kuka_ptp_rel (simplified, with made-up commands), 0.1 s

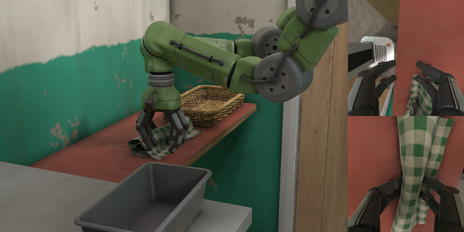R joints -25 -7 44 60 140 119 -16, 458 -20 17, 0 0 -100, -100 -2 0, 36, tips 19 -13 148, 18 39 146, -18 34 146, -18 -27 146. L joints -10 -33 50 90 129 136 -37, 371 144 58, 0 0 -100, 100 6 0, 42, tips 18 29 147, 18 -29 147, -18 -29 147, -18 29 147. Torso joints 813. Base. Camera -115 1181 452, 39 -88 -27, -92 -40 -2

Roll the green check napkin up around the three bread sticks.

R: PTP_REL {A1 0.06, A2 0.10, A3 -0.01, A4 -0.10, A5 -0.03, A6 0.61, A7 0.79}
R: GRIP(21.4)
R: SET_thumb({thumb_x 0.1, thumb_y -9.5, thumb_z 0.7})
R: SET_ring({ring_x 0.0, ring_y -1.3, ring_z 1.3})
L: GRIP(42.2)
